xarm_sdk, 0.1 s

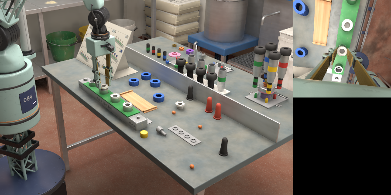R 533 116 108, 0 0 -100, -46 -89 0, 44. Base. Camera 1433 -1360 939, -36 80 -47, 91 41 0
arm.set_servo_cartesian([533.1, 116.1, 108.3, 179.9, -0.1, -27.3])
arm.set_gripper_position(212)
base.move(0.0, 0.0, 0.0)

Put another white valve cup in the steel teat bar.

arm.set_servo_cartesian([533.1, 116.1, 102.3, 180.0, -0.2, -27.3])
arm.set_gripper_position(193)
base.move(0.1, 0.1, 0.0)
